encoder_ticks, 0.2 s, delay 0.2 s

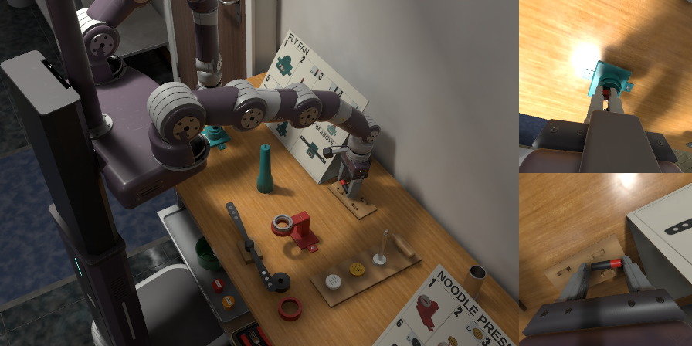R joints 11 104 -5 36 2 52 10, 551 -279 821, -11 5 -99, 38 93 0, 61. L joints -4 52 39 90 36 0 -32, 376 166 873, 0 0 -100, -1 -100 0, 12. Torso joints 883. Base. Camera -392 -1046 2121, 43 54 -72, 78 -62 0
2173,3233,1986,2455,2067,2643,2164,61,2000,2636,2492,3069,2456,2044,1684,12,883,0,0,2048

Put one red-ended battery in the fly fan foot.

2173,3236,1985,2452,2068,2644,2164,61,2001,2647,2499,3050,2454,2045,1684,0,883,0,0,2048
